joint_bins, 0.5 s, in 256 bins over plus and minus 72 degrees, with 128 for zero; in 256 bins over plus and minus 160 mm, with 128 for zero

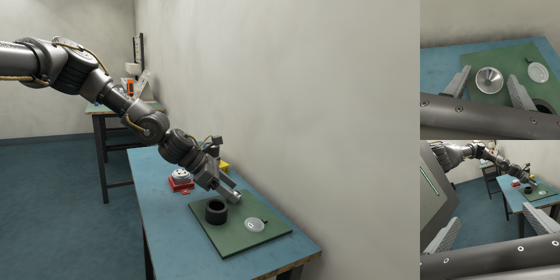R joints 53 50 -38 142 -44 17 -91, 331 -68 306, -15 96 -22, 99 15 -2, 110. L joints 87 77 -124 92 -1 -3 -90, 582 545 41, 76 -18 -62, -23 -97 0, 64. Torso joints 699. Camera 385 27 391, 22 92 -34, 98 -21 5

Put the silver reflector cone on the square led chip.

128 128 128 128 128 128 128 255 126 127 128 127 131 128 127 102 128
